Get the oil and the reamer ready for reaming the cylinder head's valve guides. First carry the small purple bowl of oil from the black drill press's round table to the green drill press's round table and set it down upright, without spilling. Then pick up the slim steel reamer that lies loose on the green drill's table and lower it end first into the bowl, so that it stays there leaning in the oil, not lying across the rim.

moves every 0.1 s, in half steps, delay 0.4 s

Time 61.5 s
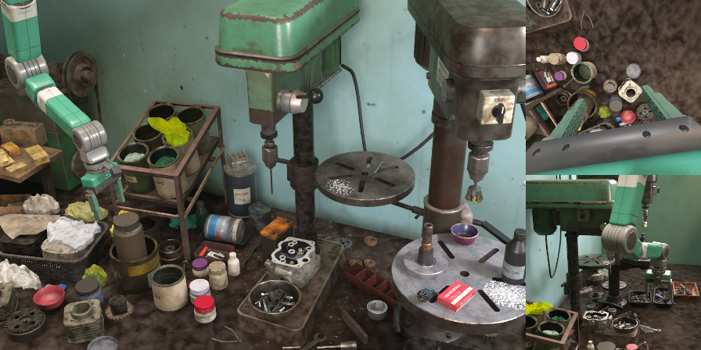C530 R373754660511599494454500411093e312666724

R497498503
hold
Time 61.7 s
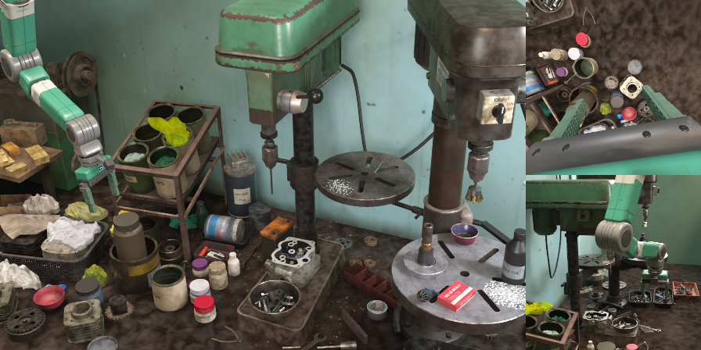C530 R369752665512599494454500411093e308663728

hold
hold
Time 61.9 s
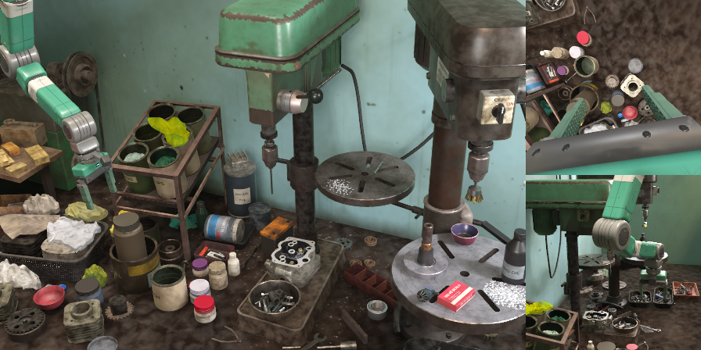C530 R368752667512599493454500411093e306661730

B501500501
B503500504
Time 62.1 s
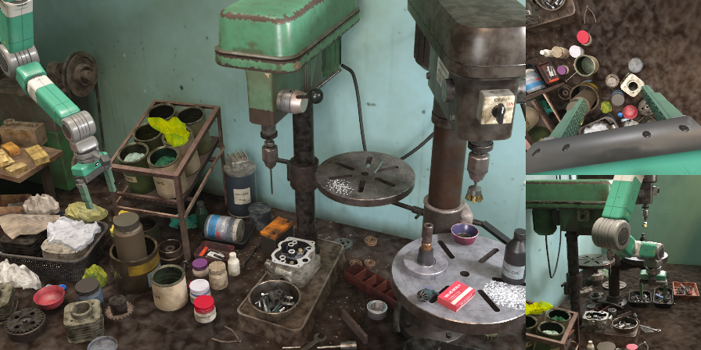C530 R368752666512599493454500411093e306661730

B507500508
B512500512
B516500516
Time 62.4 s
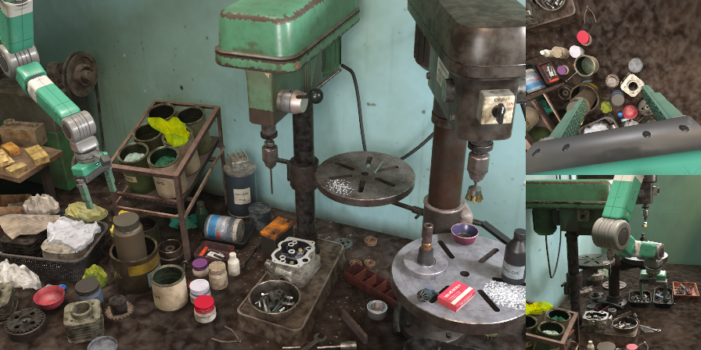C530 R368752667512599494454500411093e307661730

R503500500 B520500521
B525499525
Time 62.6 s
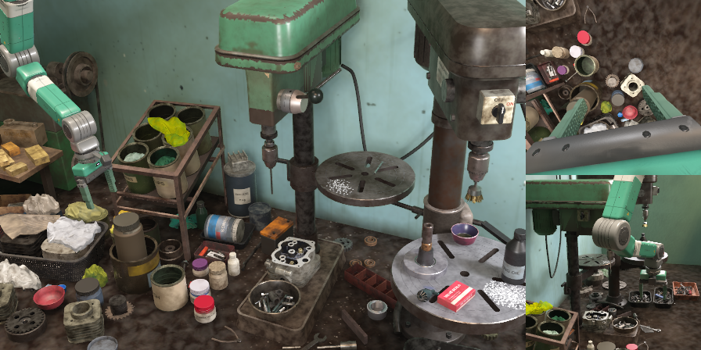C530 R369752666512599494455500411093e307661729

B529498529
B533498532
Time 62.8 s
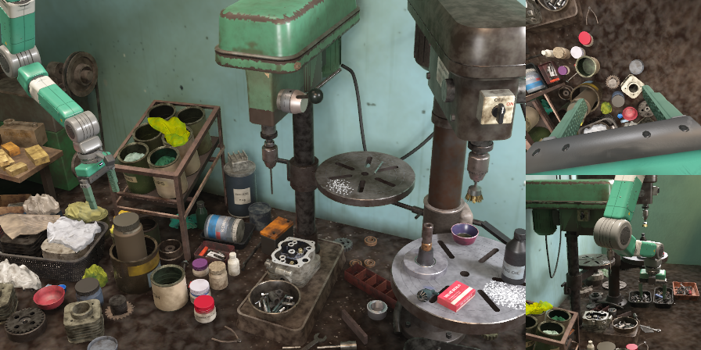C530 R373752666513599494457500410093e309661727

B537497536
B542495540
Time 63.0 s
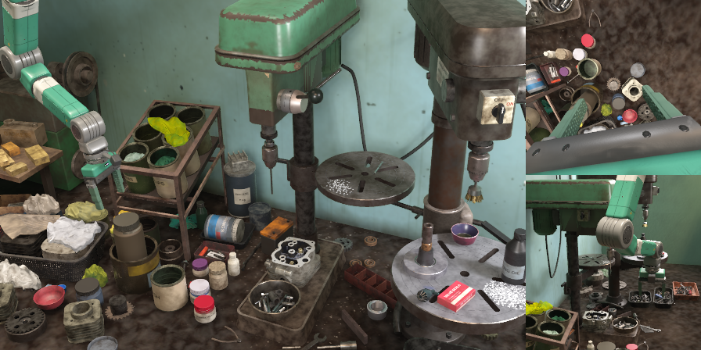C530 R377752665513599494460500408093e312661724

B546494544
B550492547
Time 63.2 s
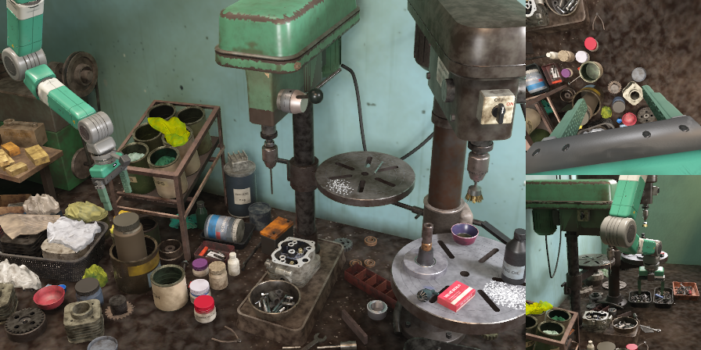C530 R384752663513599495464500407093e316661719

B553489549
B557486552
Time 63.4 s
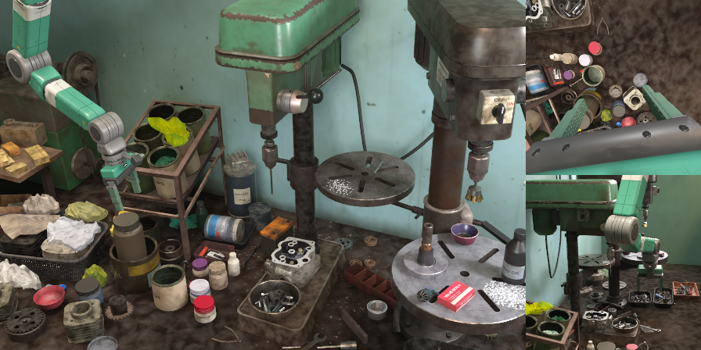C530 R393752662513599496469500405093e322661713

B560484554
B563481556
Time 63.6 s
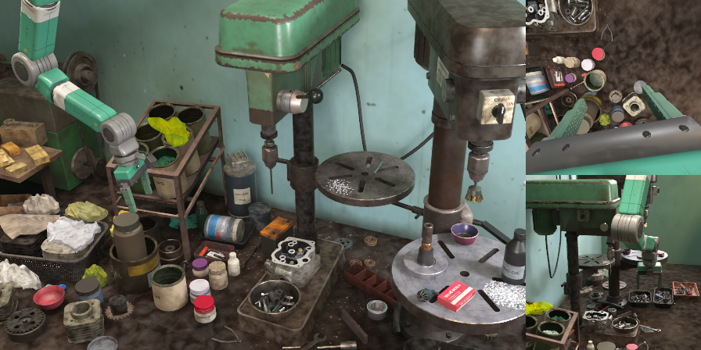C530 R404752660514599497476500403093e329661707

B565477559
B566472560
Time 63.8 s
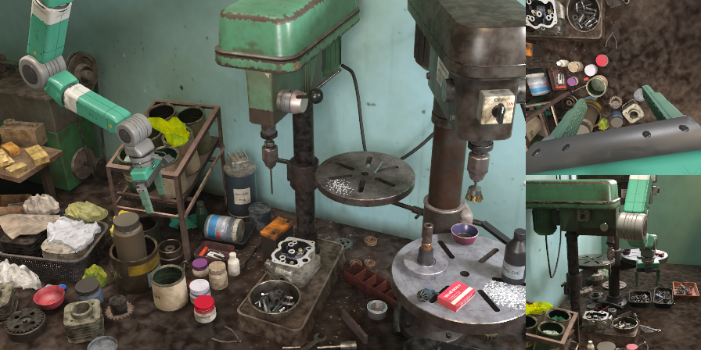C530 R415752657514599497483500401093e338661698

B568468562
B569465563
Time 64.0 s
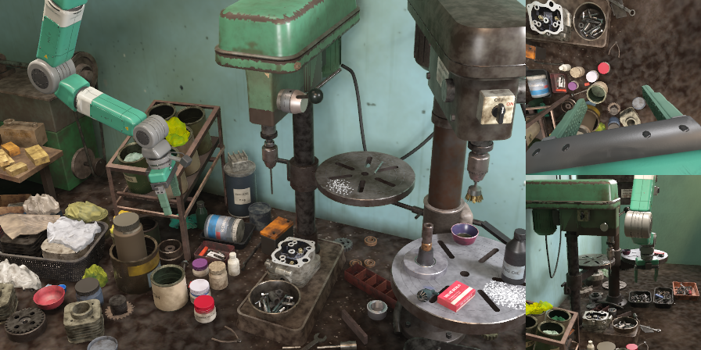C530 R428752654514599499491500400093e347661689

B568462564
B567458564
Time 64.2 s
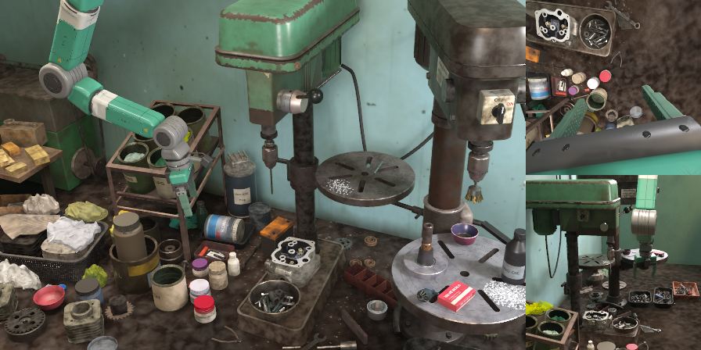C530 R442752651514599500499500400093e358661679

B565455564
B563452564
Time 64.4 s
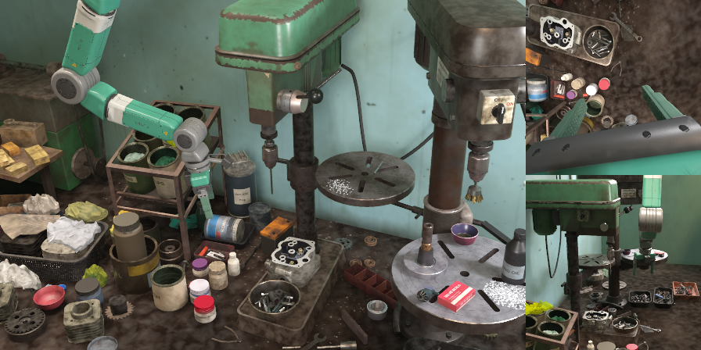C530 R457752647514599501508500400093e371661668

B560450564
B557447563
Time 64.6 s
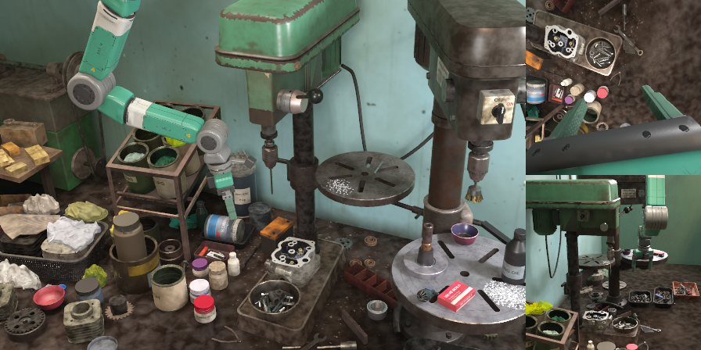C530 R471752644514599502517500402093e384661656

B554445562
B550445561
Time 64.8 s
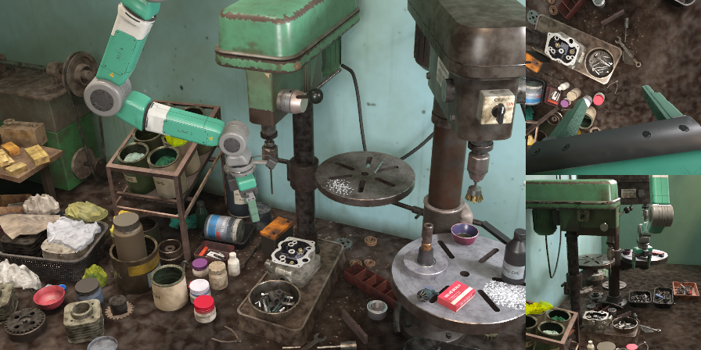C530 R486752640514599503526500404093e398661645

B545445559
B541445558
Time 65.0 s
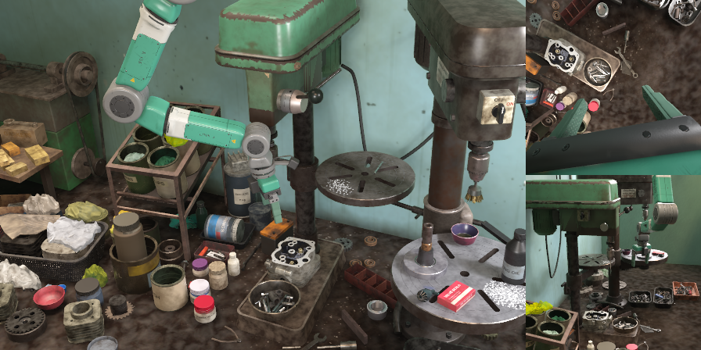C530 R499752637513599505535500406093e411661633

B537447555
B534448554
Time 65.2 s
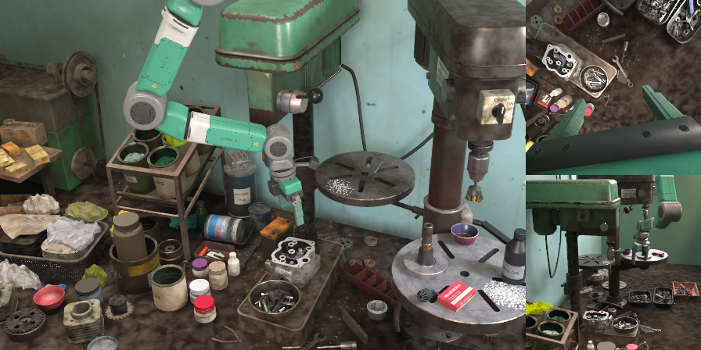C530 R516752633513599506545500411093e425661622

B529449551
B525452547
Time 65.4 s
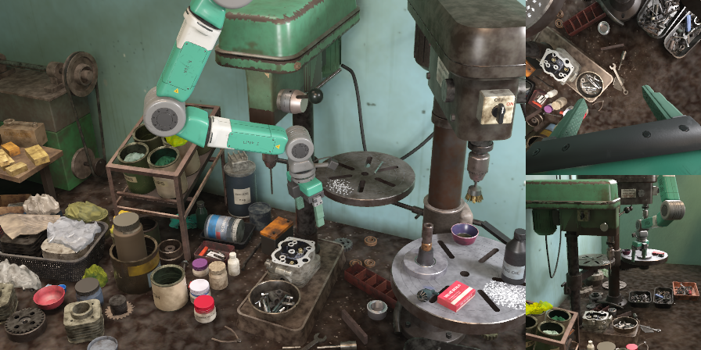C530 R526752629512599507552500415093e438661612

B522455544
B518459541
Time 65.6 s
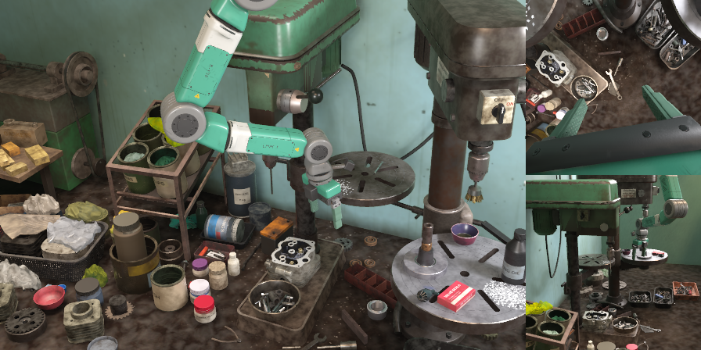C530 R534752628512599508557500418093e450661602

B515462538
B513466535
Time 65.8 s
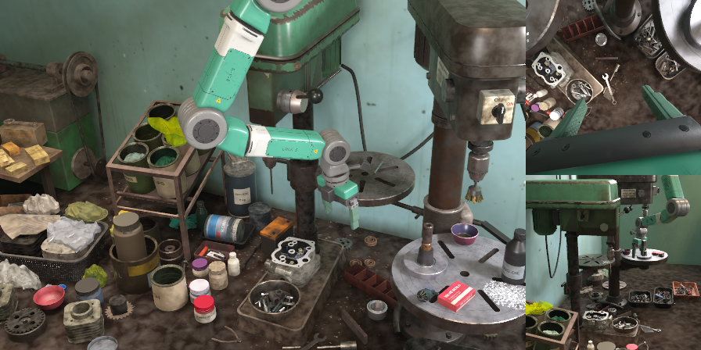C530 R543752624511599508563500422093e461661594

B511470531
B508474527
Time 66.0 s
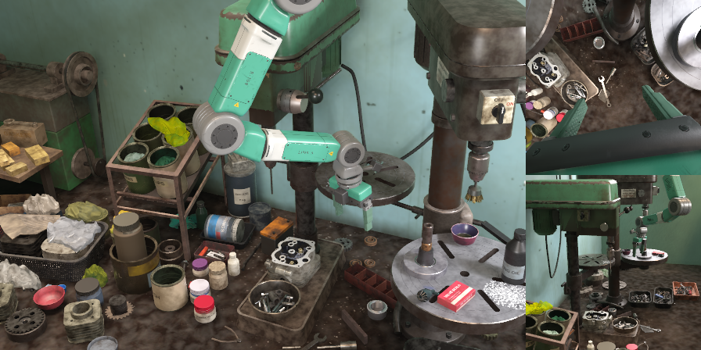C530 R551752623511599509567500426093e470661587

B506478522
B505482518
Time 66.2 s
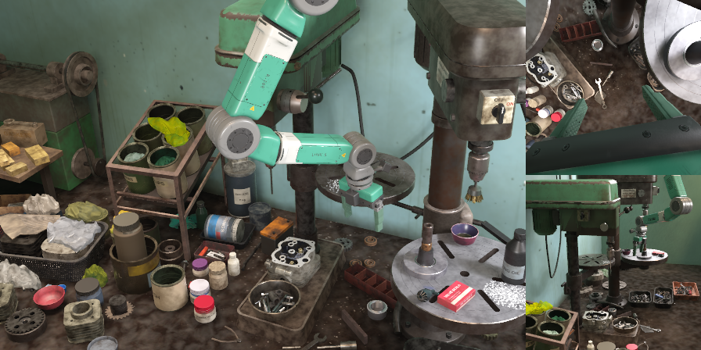C530 R556752621510599510571500429093e477661581

B504486514
B502490510
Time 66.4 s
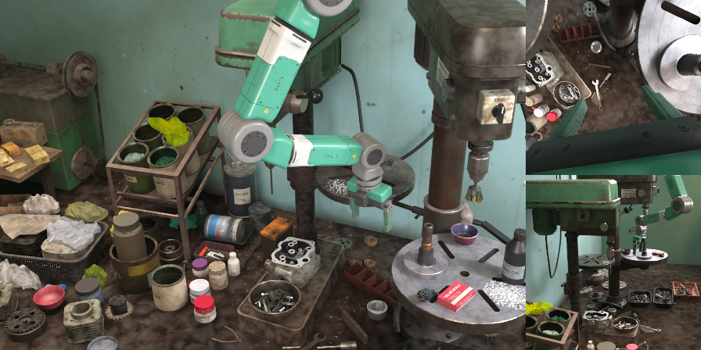C530 R561752620510599510574500432093e483661577

B501495505
hold
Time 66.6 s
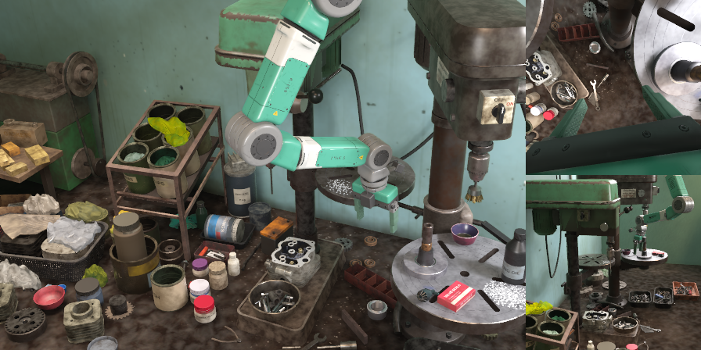C530 R563752619509599510576500434093e487661574

hold
hold
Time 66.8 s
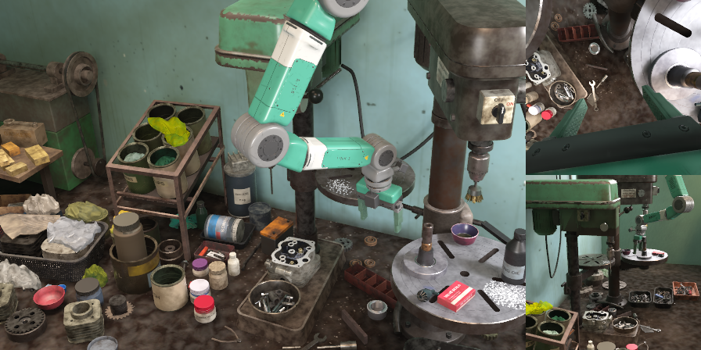C530 R565752618509599511577500436093e490661572

hold
hold
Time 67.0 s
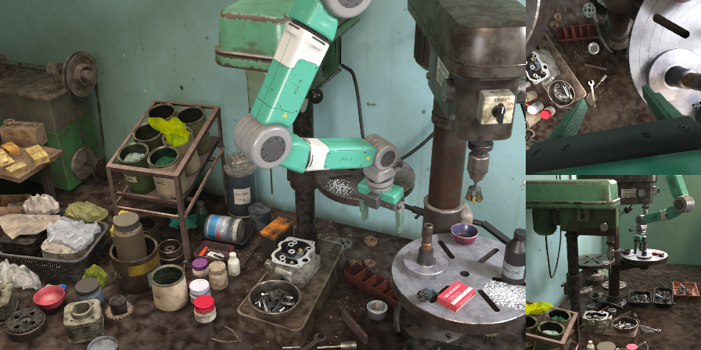C530 R565752618509599511577500436093e490661572

hold
hold
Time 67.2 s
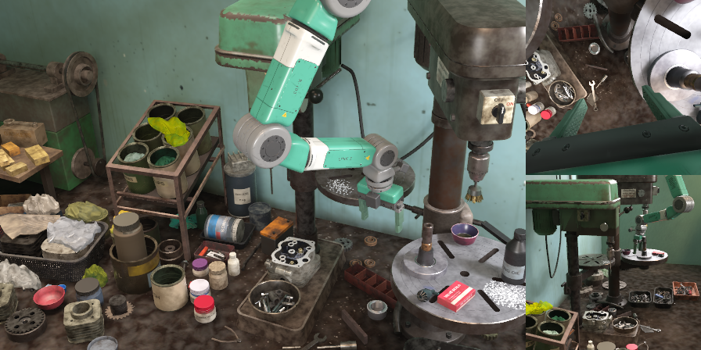C530 R565752618509599511577500436093e490661572

R508500500500498500500
R520500502500494500500
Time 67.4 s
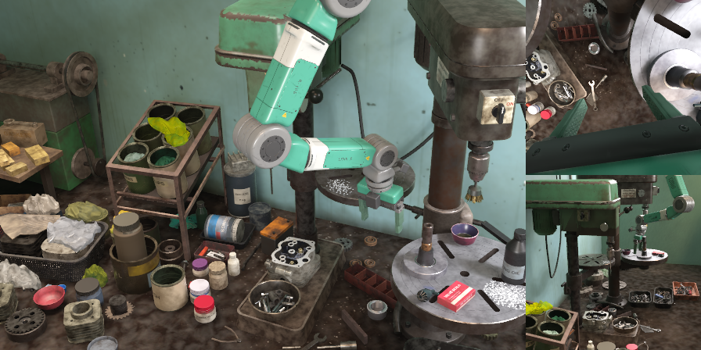C530 R565752618509599511577500436093e490661572

R537500505500490500500
R551500507500486500500
R567502508500482500500
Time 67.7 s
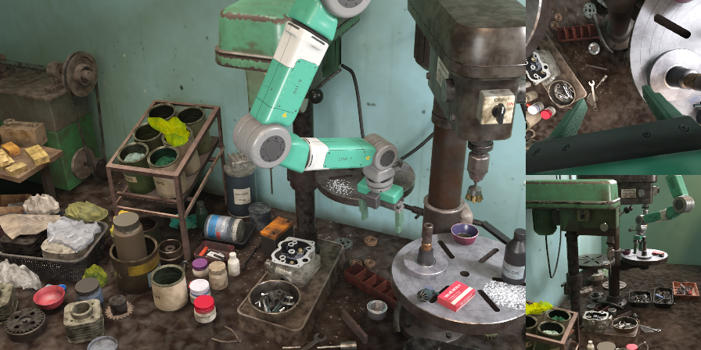C530 R565752618509599511577500436093e490661572

R578502508500478500500
R582504507500476500500
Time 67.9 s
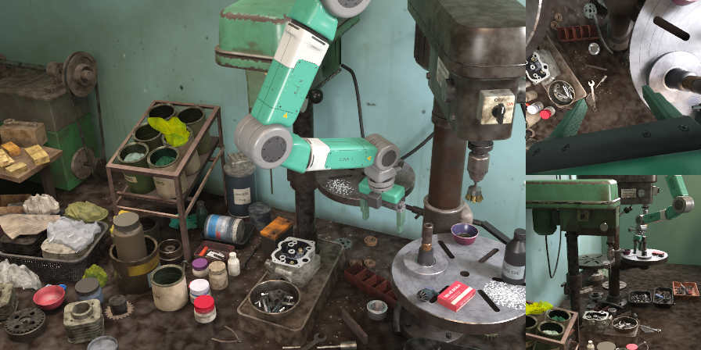C530 R567752619509599511578500438093e493663572

R582506507500474500500
R582510507500474500500
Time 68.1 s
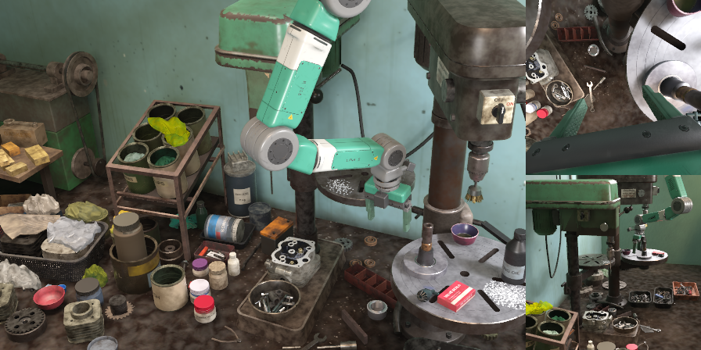C530 R573752619508599511581500442093e498666573

R584510505500474500500
R585512504500474500500
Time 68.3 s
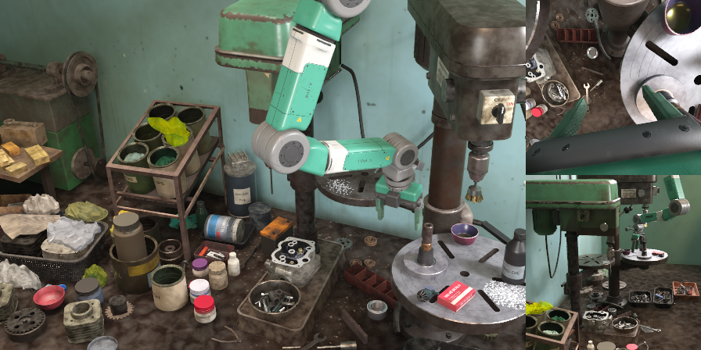C530 R581752620507599512586500449093e505669575

R582512504499472499500
R579514504499472499500
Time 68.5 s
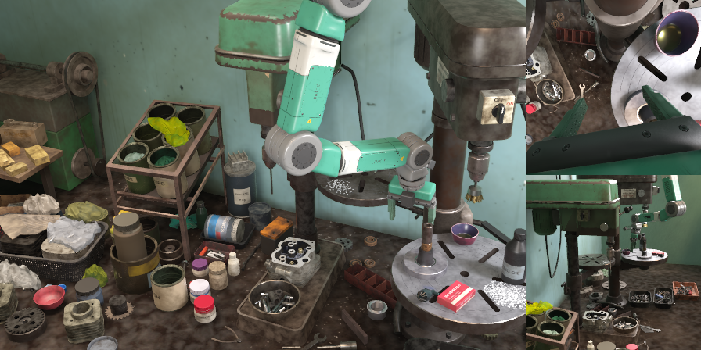C530 R589753621506599513590500457093e513671578

R578514502500472500500
R571512504500474500500
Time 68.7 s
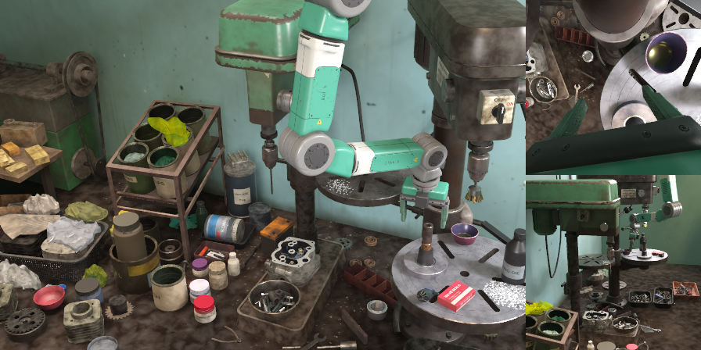C530 R600754621504599513595500467093e520673582

R561510503500476500500
R542508502499482499500
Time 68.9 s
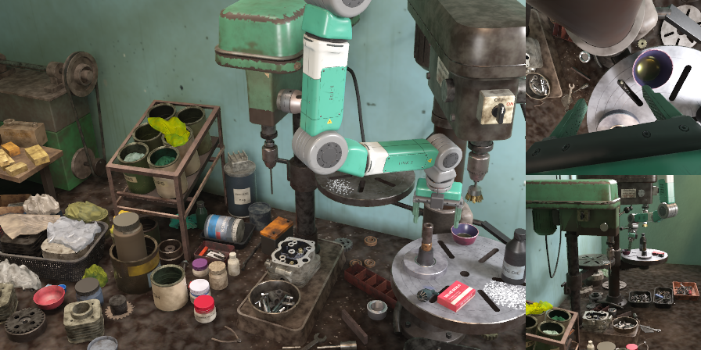C530 R606755622503599513597500475093e527674586

R527506501499488499500
R514502500
